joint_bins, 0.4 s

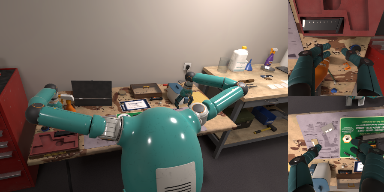R joints 124 107 -89 132 107 -86 -40, 371 -326 191, 0 0 -100, 0 100 0, 76, tips 0 -47 146, 12 46 147, -12 46 147. L joints 68 103 -52 90 -78 78 96, 460 536 109, 0 0 -100, 2 100 0, 27, tips 0 23 145, 12 -21 146, -12 -22 147. Torso joints 385. Base. Camera -560 313 943, 79 -28 -54, -28 -96 9

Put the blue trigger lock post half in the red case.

128 128 128 128 128 128 128 153 128 128 128 128 128 128 128 128 128 143 94 130 41 113 151 71 55 128 128 128 128 128 128 128 128 128 128 128 128 128
